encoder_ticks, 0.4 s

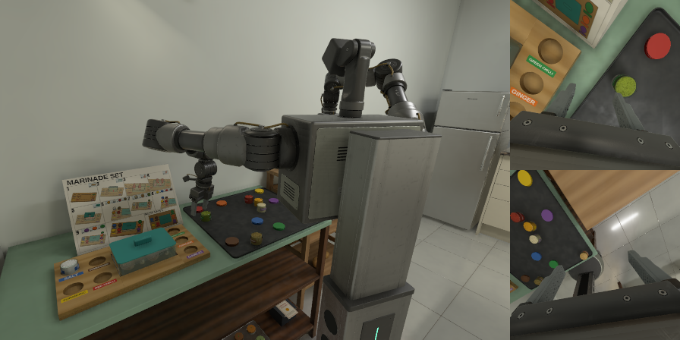R joints 133 25 -129 88 -74 39 145, 561 -280 1178, 0 0 -100, 0 -100 0, 110. L joints 92 48 -114 105 -70 -17 9, 512 387 875, 16 15 -98, 68 -73 0, 66. Torso joints 765. Base. Camera -564 490 1402, 90 -31 -30, -31 -95 3
3562,2334,585,3052,1201,2488,3699,110,3089,2592,755,3240,1250,1854,2152,66,765,0,0,2048

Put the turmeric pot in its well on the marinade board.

3563,2334,585,3051,1201,2490,3698,110,3068,2420,786,3150,1240,1879,2156,66,764,0,0,2048
